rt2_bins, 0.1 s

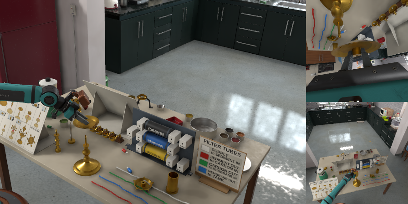R 577 -225 264, 67 -29 -68, 39 92 0, 25. Base. Camera -71 -1615 1173, 54 70 -46, 81 -59 5

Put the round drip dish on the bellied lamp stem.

0 126 125 122 128 127 125 255 128 128 128
